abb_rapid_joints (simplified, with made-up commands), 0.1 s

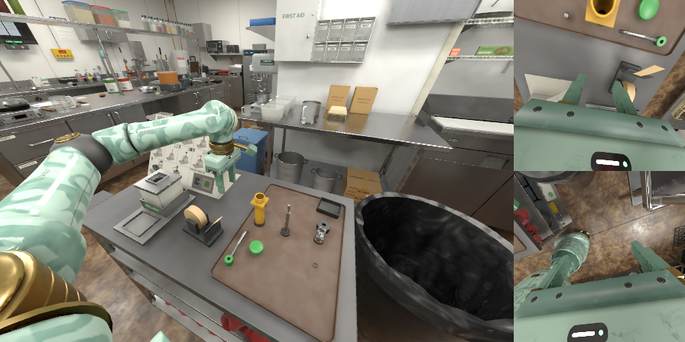R joints 19 136 -10 110 162 -93 35, 355 -446 297, 0 0 -100, 0 -100 0, 110. L joints 99 64 -81 104 133 -121 -4, 477 352 156, 1 1 -100, -100 -9 -1, 51. Torso joints 292. Base. Head 31 34. Camera 160 46 496, 71 43 -56, 52 -85 0
T_ROB_R: MoveAbsJ [18.9,136.5,-10.2,110.4,162.4,-93.4,35.0], v10, fine, tool0;
T_ROB_R: g_MoveTo 110.0;
T_ROB_L: MoveAbsJ [98.6,64.5,-81.4,104.1,132.6,-120.9,-3.9], v10, fine, tool0;
T_ROB_L: g_MoveTo 50.5;
Set_torso [292.2];
Set_base [0.0,0.0,0.0];
Set_head [31.5,34.0];

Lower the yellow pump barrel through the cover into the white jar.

T_ROB_L: MoveAbsJ [99.3,56.5,-82.5,102.6,132.2,-119.8,2.0], v400, fine, tool0;
Set_base [-0.1,0.0,0.0];
Set_head [31.3,34.0];
